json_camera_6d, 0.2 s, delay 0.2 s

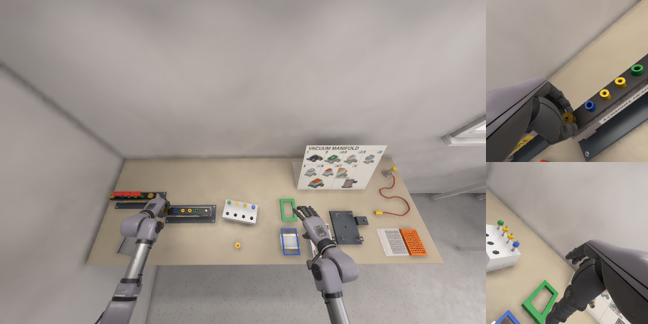R 255 269 717, -9 15 98, -25 -96 12, 96, tips 15 -12 123, 26 105 124, 5 106 125, -16 106 122, -40 102 103. L -397 250 842, -1 48 88, -5 88 -48, 19, tips 16 -28 124, 22 -61 125, 5 -63 125, -12 -41 57, -27 -39 53. Base. Head 0 62. Camera 968, 0 -47 -88
{"right": {"position": [0.255, 0.269, 0.717], "rotation": [-0.965, 0.232, -0.123, -0.247, -0.961, 0.125], "gripper": 0.096, "thumb": [0.015, -0.012, 0.123], "index": [0.026, 0.105, 0.124], "middle": [0.005, 0.106, 0.125], "ring": [-0.016, 0.106, 0.122], "little": [-0.040, 0.102, 0.103]}, "left": {"position": [-0.397, 0.250, 0.842], "rotation": [0.999, 0.048, -0.019, -0.051, 0.876, -0.480], "gripper": 0.019, "thumb": [0.016, -0.028, 0.124], "index": [0.022, -0.061, 0.125], "middle": [0.005, -0.063, 0.125], "ring": [-0.012, -0.041, 0.057], "little": [-0.027, -0.039, 0.053]}, "base": [0.000, 0.000, 0.000], "head": [-0.001, 1.081]}

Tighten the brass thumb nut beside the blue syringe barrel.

{"right": {"position": [0.255, 0.268, 0.718], "rotation": [-0.965, 0.232, -0.121, -0.246, -0.961, 0.122], "gripper": 0.096, "thumb": [0.015, -0.012, 0.123], "index": [0.026, 0.105, 0.124], "middle": [0.005, 0.106, 0.125], "ring": [-0.016, 0.106, 0.122], "little": [-0.040, 0.102, 0.103]}, "left": {"position": [-0.399, 0.250, 0.841], "rotation": [0.580, 0.718, -0.384, -0.814, 0.508, -0.280], "gripper": 0.004, "thumb": [0.017, -0.048, 0.118], "index": [0.021, -0.052, 0.122], "middle": [0.005, -0.054, 0.121], "ring": [-0.012, -0.043, 0.056], "little": [-0.027, -0.040, 0.051]}, "base": [0.000, 0.000, 0.000], "head": [-0.002, 1.081]}
